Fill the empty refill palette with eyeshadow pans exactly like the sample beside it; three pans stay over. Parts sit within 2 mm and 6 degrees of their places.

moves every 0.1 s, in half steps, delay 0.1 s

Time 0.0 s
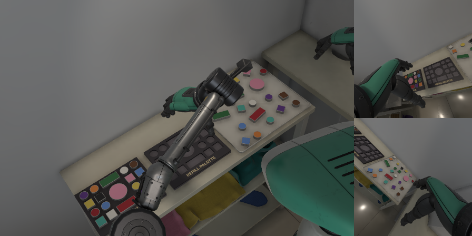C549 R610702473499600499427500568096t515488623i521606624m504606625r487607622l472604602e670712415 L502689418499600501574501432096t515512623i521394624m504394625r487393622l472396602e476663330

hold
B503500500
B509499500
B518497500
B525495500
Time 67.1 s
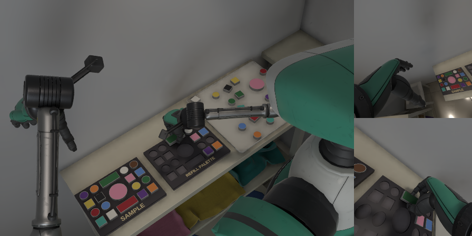C549 R487760460500600501445500583012t514528624i515565625m507545562r490543556l478542551e587709437 L432651383499600500574501432096t515512623i521394624m504394625r487393622l472396602e454649294

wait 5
Rt501506499i501494499
Rt500501500i500499500
R500498500t500499500i500501500
R500496500t500498500i500501500
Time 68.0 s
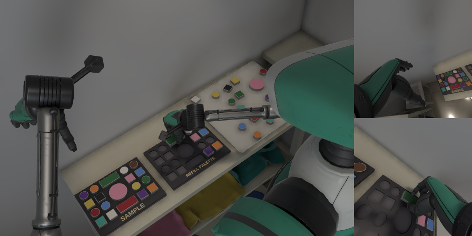C549 R487761460500600501445500584013t514528624i515566626m507545562r490543556l478542551e587709437 L432651383499600500574501432096t515512623i521394624m504394625r487393622l472396602e454648294

R500490502t500498500i500502500
R501482502t500497500i500503500
R504476501i500502500
R510472501m500499505r500500503l501498502
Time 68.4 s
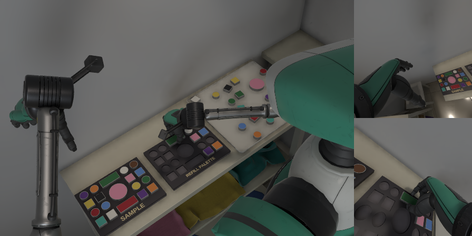C549 R487759460500600501445500584016t514525624i515568626m507545562r490543556l478542551e587709437 L432651383499600500574501432096t515512623i521394624m504394625r487393622l472396602e454649294

R526476505t501498500i500502500m500499506r500499504l500499503e527492517
R546482508m500501507r500498507l501498506
R569488512500498500500m500500503r500499504l500499503
R585492516m500500502r500500504
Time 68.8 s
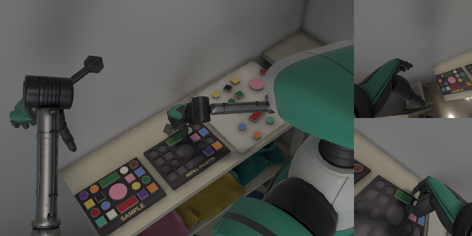C549 R493754461500600501445499584020t515523624i515571626m507544568r490541560l478540554e593708440 L431651383499600500574501432096t515512623i521394624m504394625r487393622l472396602e454649294

R596498519498498500500m500500502r500500502l500500502
R601500518r500500502
R603500518m500500502r500500502
R603500518m499500502r500500502l500500502e599444515
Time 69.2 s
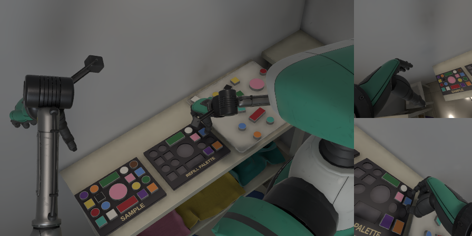C549 R513754465500600501444499583021t515522624i515571626m507544571r490541564l478540557e613704443 L432651383499600500574501432096t515512623i521394624m504394625r487393622l472396602e454649294

R599500517498498500500r500499501
R593500516m500500502r500499501
R579506514
R561512512500498498500
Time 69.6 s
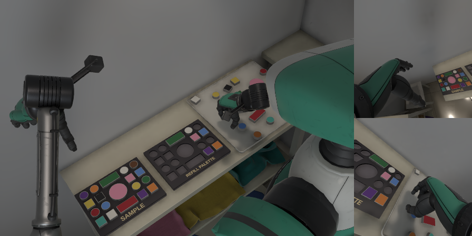C549 R534754469500600500443499582020t515522624i515572626m506544573r490540566l478540559e633691446 L432651383499600500574501432096t515512623i521394624m504394625r487393622l472396602e454648294

R539518508m500499501l501499500
R522520504
R510514502
R502506500
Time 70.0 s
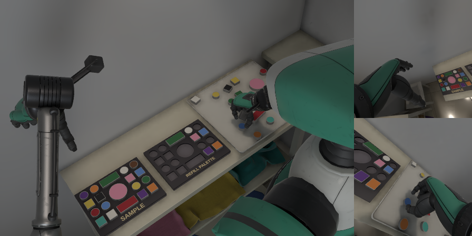C549 R543757470500600501443499582020t515522624i515572626m506543574r490540566l479539559e640683446 L432651383499600500574501432096t515512623i521394624m504394625r487393622l472396602e454649294

hold
hold
hold
R500512502
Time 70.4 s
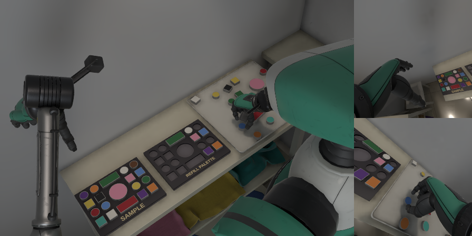C549 R544758471501600501443499582020t515522624i515572626m506543574r490540566l479539559e640684446 L432651383499600500574501432096t515512623i521394624m504394625r487393622l472396602e454648294

R501522502
R501524502
R500516500t500503500i500497500
R500510500t500504499i500495499r500500499
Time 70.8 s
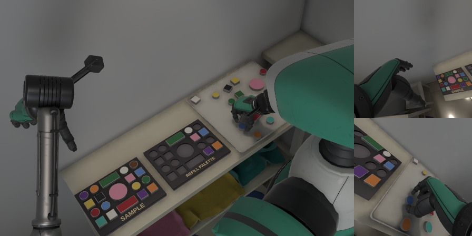C549 R544762471501600501443500582020t515522624i515571626m506543574r490540566l479539559e639686445 L432651383499600500574501432096t515512623i521394624m504394625r487393622l472396602e454648294

R500506500t500502500i500497500r500501500
Rt500503499i500496499
Rt501506499i501493499m500500498r500500498l500501499
Rt500503500i500498500m500501500r500499500l500501500
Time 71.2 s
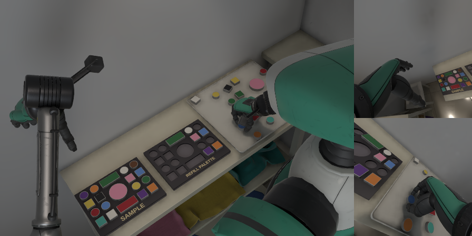C549 R544763471501600501443500582014t515526624i515567625m506543574r490541566l479539559e639687444 L432651383499600500574501432096t515512623i521394624m504394625r487393622l472396602e454648294

Rt500498500i500501500
Rt500502500i500497499r499500500
Rt501507499i501491498m500500497r500500497l500500498
R502498500t501511498i501489498
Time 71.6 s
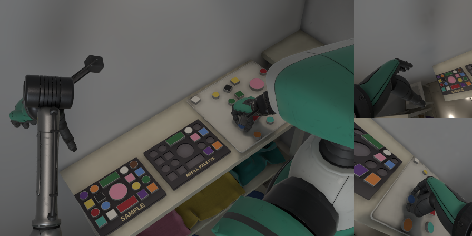C549 R544763471501600501443500582014t515526624i515566625m507544574r490540565l479540559e639687444 L432651383499600500574501432096t515512623i521394624m504394625r487393622l472396602e454648294

R502490499i501490498r500500497l501500497
R500482498t500511497i501490497m500500497r500500497l501501498
R496474499i502489497m500500497r500500497l501501498
R491468496m500500497r500500497l500500498
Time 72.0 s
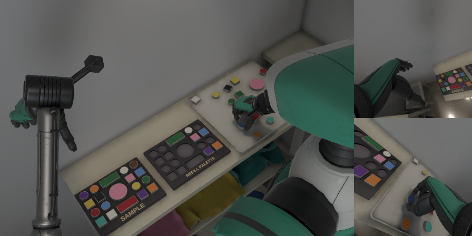C549 R544761471501600501443500582011t515528624i515564625m507544570r490540562l479540556e639685445 L432651383499600500574501432096t515512623i521394624m504394625r487393622l472396602e454648294

R476470488m500500497r500500497l500500498
R462478480
R442486469t501511498m500500497r500501498l500501498
R428492459
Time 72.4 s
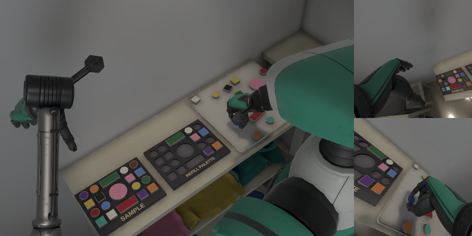C549 R538755468501600501443500582011t515528624i516565625m507544566r490540559l479540553e637687445 L432651383499600500574501432096t515512623i521394624m504394625r487393622l472396602e454648294

R419496452e431564488
R413498451t502511497m500501498r500501499l500501498e421560486
R412498450501500502500e416556483
R412498450e414550480
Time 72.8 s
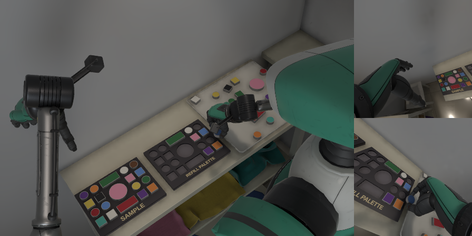C549 R520755457501600500443500582012t515528624i516565625m507544564r490541557l478542552e622701443 L432651383499600500574501432096t515512623i521394624m504394625r487393622l472396602e454648294

R413498451i501489497r499501499e411540477
R413498451e409532475
R415500451e412524473
R421500453r500502499e416518472
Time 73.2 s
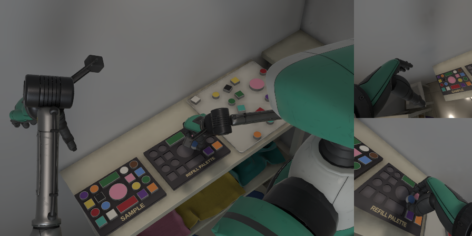C549 R501755447500600501442500582012t516528624i515565625m507545563r490542556l478542551e603710438 L432651383499600500574501432096t515512623i521394624m504394625r487393622l472396602e454648294

R432502460e430510474
R448508470
R468516479
R484520490
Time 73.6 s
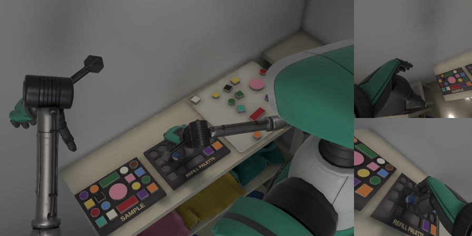C549 R487756439500600501442500582012t516528624i515565625m507545563r490543555l478542551e588713432 L432651383499600500574501432096t515512623i521394624m504394625r487393622l472396602e454648294

R497514497
hold
R500500500
R500500500
hold
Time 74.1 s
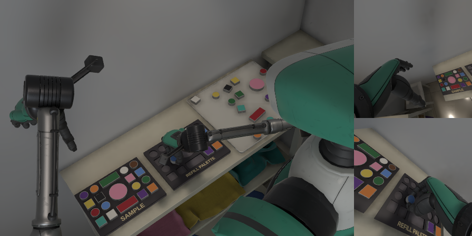C549 R486758438500600501442500582012t516528624i515565625m507545563r490543555l478542551e586713431 L432651383499600500574501432096t515512623i521394624m504394625r487393622l472396602e454649294

hold
R500508500
R500516498
R500516498
R500510500
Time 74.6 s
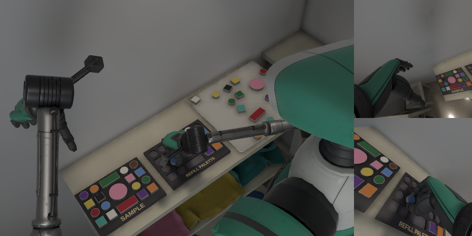C549 R486761438500600501442500582012t516528624i515565625m507545563r490543555l478542551e586714430 L432651383499600500574501432096t515512623i521394624m504394625r487393622l472396602e454649294

Rt500511497
hold
hold
hold
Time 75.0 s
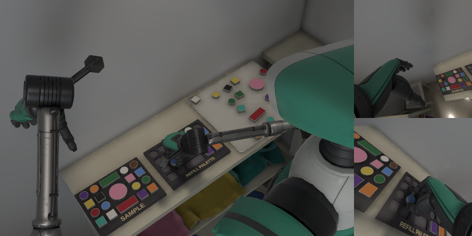C549 R486761438500600501442499582012t515528624i515565625m507545563r490543555l478542551e586714430 L432651383499600500574501432096t515512623i521394624m504394625r487393622l472396602e454648294

hold
Rt501505499i501495499
Rt501500500i500499500
R500498500t500499500i500501500
Rt500498500i500502500
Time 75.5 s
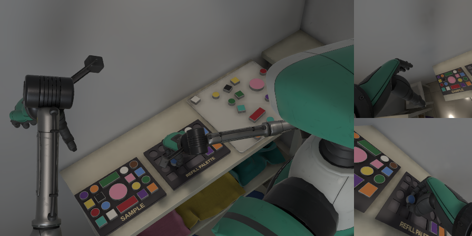C549 R486762438500600501442500582013t515527624i515565625m507545563r490543555l478542551e586714430 L432651383499600500574501432096t515512623i521394624m504394625r487393622l472396602e454649294

Rt500498500i500502500
Ri500502500
Rt500499500i500502500m500500502r500499501l500499501
Rt500499500i500502500m500499506r500499502
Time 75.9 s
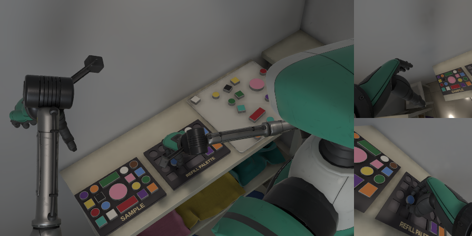C549 R486761438500600501442499582016t515525624i515567625m507545563r490543555l478542551e586714430 L432651383499600500574501432096t515512623i521394624m504394625r487393622l472396602e454649294

Rr500498506l501498505
Rm500500506r500499504l501499504
R500494500m500500502r500498507l501498506
R500486500m500500502r500499505l500499504
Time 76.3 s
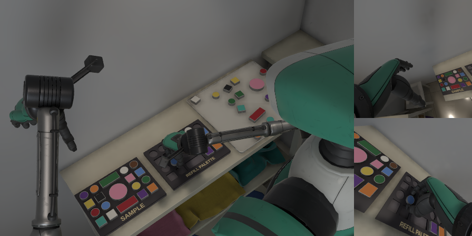C549 R486761438500600501442499582018t515524624i515569625m507544569r490541560l479540554e586714430 L432651383499600500574501432096t515512623i521394624m504394625r487393622l472396602e454649294

R502478500500498500500m499500502r500499505l500499504
R506472501500494500500r500500502
R517474506500488500500t500498500i500502500m500500502
R531478510500478500500m500500502
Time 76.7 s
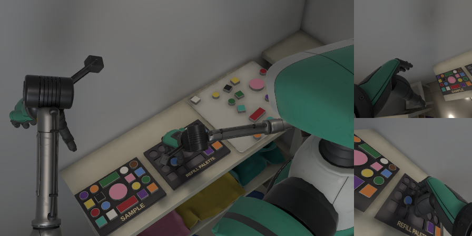C549 R487757438500600501441499581018t515524624i515570625m506544571r490540566l478539559e587713431 L432651383499600500574501432096t515512623i521394624m504394625r487393622l472396602e454649294

R549486517500470500500m500500502
R569492522500466500500m500500502e586472545
R582496525498466500500e600460546
R588498527498464500500
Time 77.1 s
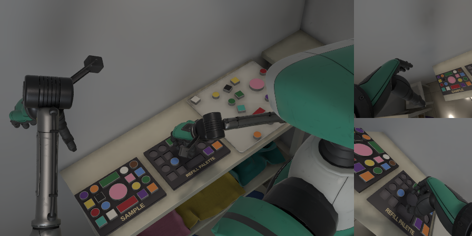C549 R497754441500600501426499567020t515522624i515572625m506544574r490540566l478539559e600710438 L432651383499600500574501432096t515512623i521394624m504394625r487393622l472396602e454649294

R590498529500464500500
R590500529500464500500
R590500529498464500500
R592500530498466500500
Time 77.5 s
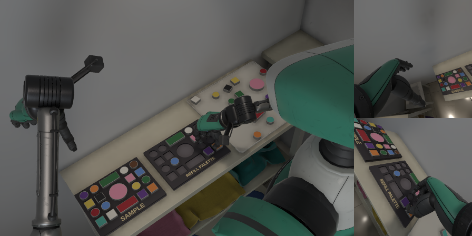C549 R516754448499600501411499545020t515522624i515572625m506544574r490540566l478539559e623697446 L432651383499600500574501432096t515512623i521394624m504394625r487393622l472396602e454649294

R591502532498466500500
R592502530499464498500
R589500531500464498500
R587500531500466500500
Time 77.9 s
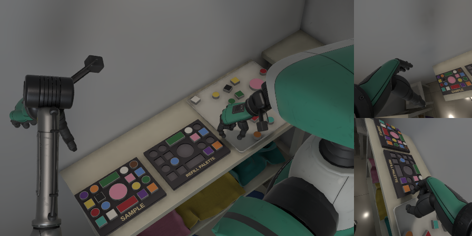C549 R535754454500600501402500520020t515522624i515572625m506544574r490540566l478539559e639676450 L432651383499600500574501432096t515512623i521394624m504394625r487393622l472396602e454649294

R577504530500468500500
R563510527500470500500
R543516517500474500500
R525522508500482500500
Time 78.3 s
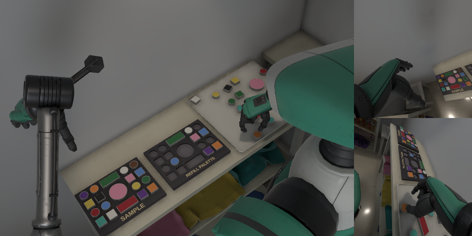C549 R551754460499600501400499495020t515522624i515572625m506544574r490540566l478539559e645661450 L432651383499600500574501432096t515512623i521394624m504394625r487393622l472396602e454649294

R512518503498490500500
R504510501
R500502498500498500500
hold
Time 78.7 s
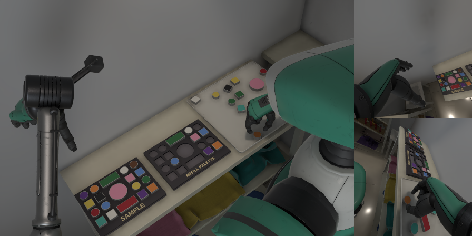C549 R555758461499600500401499486020t515522624i515572625m506544574r490540566l478539559e645661450 L432651383499600500574501432096t515512623i521394624m504394625r487393622l472396602e454649294

hold
hold
R499504498
R497508495
R499512496500500498500
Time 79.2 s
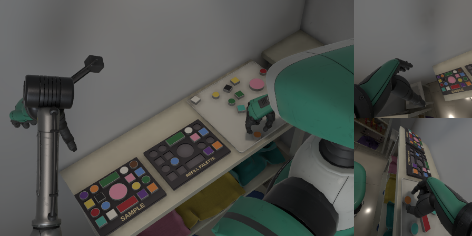C549 R555758461499600500401499486020t515522624i515572625m506544574r490540566l478539559e645662450 L432651383499600500574501432096t515512623i521394624m504394625r487393622l472396602e454649294

R500514498
R500516500
R500514500t500502500i500497500
R500510500t500503500
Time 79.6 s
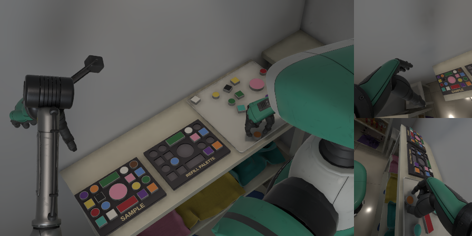C549 R555761460500600501401500486020t515522624i515572625m506544574r490540566l478539559e644664450 L432651383499600500574501432096t515512623i521394624m504394625r487393622l472396602e454649294

Rt501508499i501492499m500500498r500500498l501501498
Rt500501500i500499500m499500500r500500501l501500500
Rt500504499i500495499m500500499r500500499
Rt499499500i499502500m500500501r500500501l500500501
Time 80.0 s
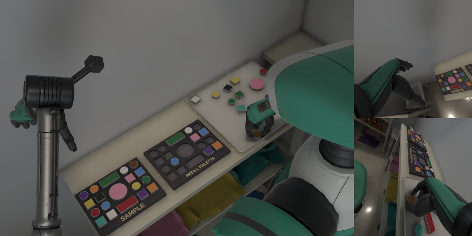C549 R555763460500600501401500486014t515527624i516567625m506544573r490540565l479539558e644665450 L432651383499600500574501432096t515512623i521394624m504394625r487393622l472396602e454649294

R500500500t499501500i499499500
Ri500499500
Rt501505499i501494499m500500499r500500499l500500499
Rt501510498i501489497m500500497r500500497l500500497
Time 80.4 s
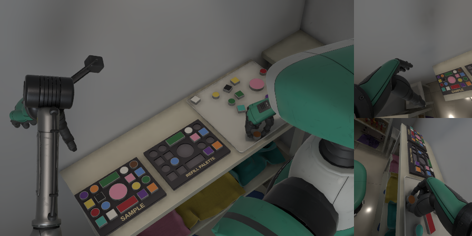C549 R554763460500600501401500486014t515526624i515567625m506543574r490540566l479539559e644665450 L432651383499600500574501432096t515512623i521394624m504394625r487393622l472396602e454649294

R500498500t501508498i501491498l501500497
R500490500t501508498m500500497r500500497
R500482500t501508498i501492498m500500497r500500497l501501498
R496472499500502500500t501509498m500500497l500500498
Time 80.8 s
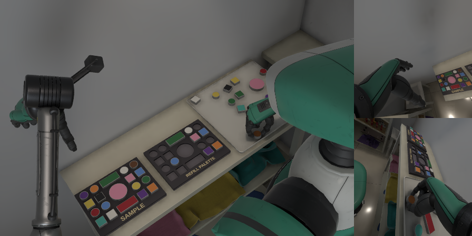C549 R555761460500600501401500486011t515528624i516565625m506544570r490540562l479539556e644665450 L432651383499600500574501432096t515512623i521394624m504394625r487393622l472396602e454649294

R488468497500504500500i501491498m500500497r500500497l500500498
R474472497500508500500m500500497r500500497l500500498
R454478494500512502500i501490498m500500497l500501498
R432486493500514502500t501510498m500500497r500501498l500501498
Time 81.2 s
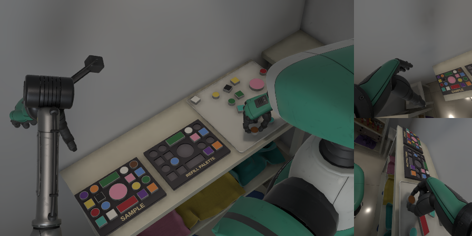C549 R551756460500600501400500490011t515528624i515565625m507544567r490540559l479540554e645662450 L432651383499600500574501432096t515512623i521394624m504394625r487393622l472396602e454649294

R415492493500516500500m500500497l500501498
R403496492500516500500
R399498491500516500500i502490497m500501499r499501499l500501499
R397498490500518500500
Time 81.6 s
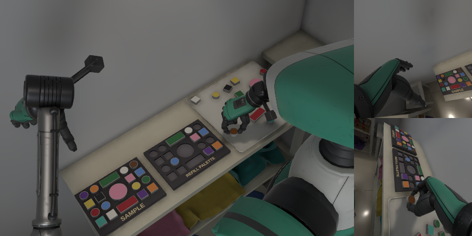C549 R532754458500600500400500502011t515528624i515565625m507544563r491541558l478541552e637676451 L432651383499600500574501432096t515512623i521394624m504394625r487393622l472396602e454649294

R397498490502518500500e421570501
R397500490502516500500r500501499
R397500490502516500500
R398500488501518502500
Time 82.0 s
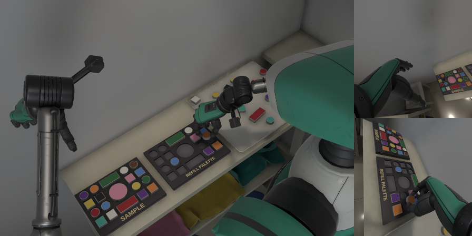C549 R510754456500600500401500515012t515528624i516564625m507545563r490542557l478542551e620691451 L432651383499600500574501432096t515512623i521394624m504394625r487393622l472396602e454649294

R398498488501518502500
R401500491500516500500
R407502491500516500500
R421506492502516500500
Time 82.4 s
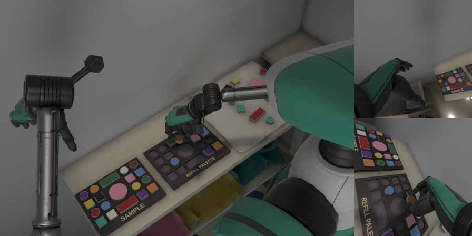C549 R488754454500600500404500528012t515528624i516564625m507545563r490542556l478542551e599701447 L432651383499600500574501432096t515512623i521394624m504394625r487393622l472396602e454649294

R439512495502514500500
R462520496502510500500
R482522497501506502500
R494514499
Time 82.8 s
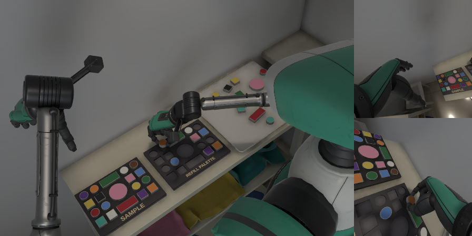C549 R476757453500600501407500536012t515528624i516564625m507545563r490542556l478542551e585704442 L432651383499600500574501432096t515512623i521394624m504394625r487393622l472396602e454649294

hold
R500500500500500500500
hold
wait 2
R500506498
